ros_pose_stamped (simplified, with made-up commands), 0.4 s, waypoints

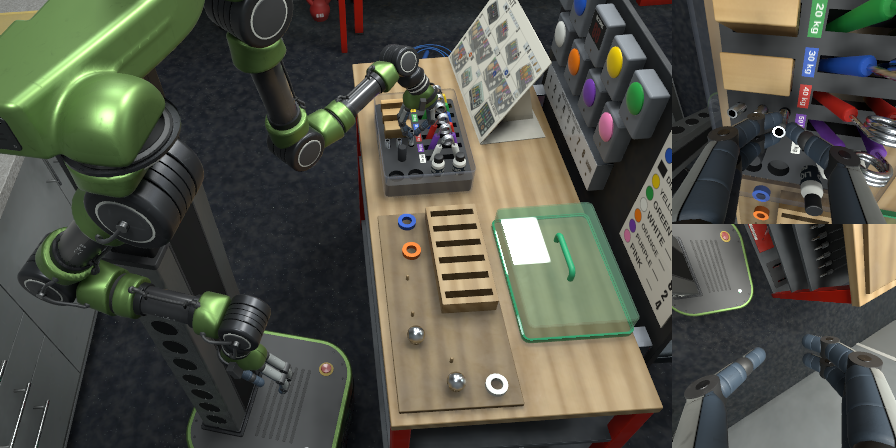R 170 -224 957, 35 -2 -94, 94 -4 35, 40, tips 0 -29 145, 12 28 146, -12 28 146. L 350 555 949, -10 -6 -99, 96 25 -11, 2, tips 0 9 145, 12 -10 146, -12 -10 147. Base. Camera 468 -673 2077, -18 60 -78, 98 21 -6
right_pose: {position: {x: 0.1700, y: -0.2244, z: 0.9574}, orientation: {x: 0.712, y: 0.679, z: 0.122, w: 0.128}}
right_gripper: {position: 0.0397}
right_thumb: {thumb_x: 0.0000, thumb_y: -0.0291, thumb_z: 0.1453}
right_index: {index_x: 0.0115, index_y: 0.0277, index_z: 0.1463}
right_middle: {middle_x: -0.0115, middle_y: 0.0277, middle_z: 0.1463}
left_pose: {position: {x: 0.3503, y: 0.5554, z: 0.9494}, orientation: {x: -0.609, y: -0.791, z: 0.054, w: 0.022}}
left_gripper: {position: 0.0023}
left_thumb: {thumb_x: 0.0000, thumb_y: 0.0092, thumb_z: 0.1449}
left_index: {index_x: 0.0115, index_y: -0.0102, index_z: 0.1461}
left_middle: {middle_x: -0.0115, middle_y: -0.0100, middle_z: 0.1468}
base: {forward: 0.0000, left: 0.0000, turn_left: 0.000}

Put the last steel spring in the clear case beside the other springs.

right_pose: {position: {x: 0.1697, y: -0.2251, z: 0.9573}, orientation: {x: 0.712, y: 0.678, z: 0.127, w: 0.132}}
right_gripper: {position: 0.0398}
right_thumb: {thumb_x: 0.0000, thumb_y: -0.0289, thumb_z: 0.1449}
right_index: {index_x: 0.0115, index_y: 0.0280, index_z: 0.1464}
right_middle: {middle_x: -0.0115, middle_y: 0.0280, middle_z: 0.1464}
left_pose: {position: {x: 0.3504, y: 0.5557, z: 0.9388}, orientation: {x: -0.609, y: -0.791, z: 0.054, w: 0.022}}
left_gripper: {position: 0.0000}
left_thumb: {thumb_x: 0.0000, thumb_y: 0.0012, thumb_z: 0.1416}
left_index: {index_x: 0.0115, index_y: -0.0035, index_z: 0.1434}
left_middle: {middle_x: -0.0115, middle_y: -0.0020, middle_z: 0.1438}
base: {forward: -0.0004, left: 0.0005, turn_left: 0.000}
